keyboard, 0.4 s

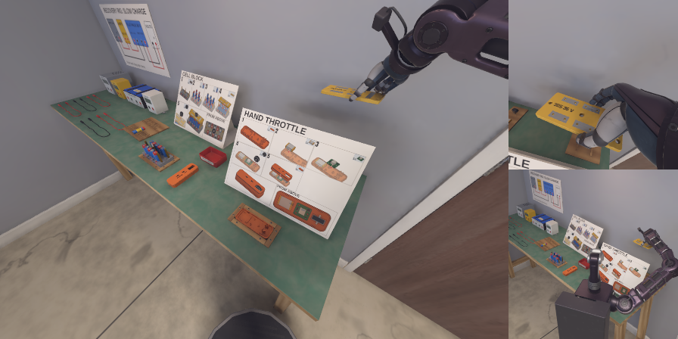R 265 163 444, -35 88 33, 68 0 73, 53, tips 13 7 105, 20 72 106, 5 73 105, -9 36 47, -18 35 43. Base. Camera 527, 0 70 72, 100 0 0

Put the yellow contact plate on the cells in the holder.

> x15 B -2 108 6.5
